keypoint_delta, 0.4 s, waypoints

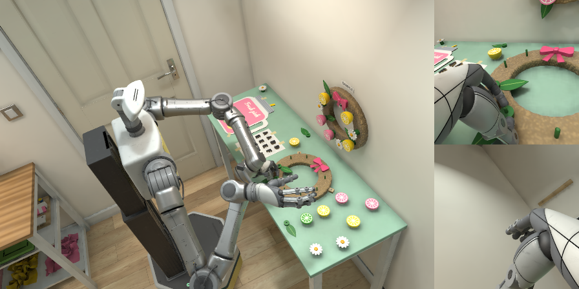R 83 876 652, 96 8 28, 29 -37 -88, 104, tips 9 -10 133, 25 112 135, 7 113 135, -11 113 131. L 11 1275 995, 37 92 -10, -37 4 -93, 9, tips 17 -32 122, 18 -68 124, 7 -47 74, -11 -45 66. Base. Camera 1301, -15 70 70, 98 21 0

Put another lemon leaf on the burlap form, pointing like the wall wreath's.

R500500500500500500500500500 L500498500498500495501500504t500502500i500499500m500500499r500500500 B500500500
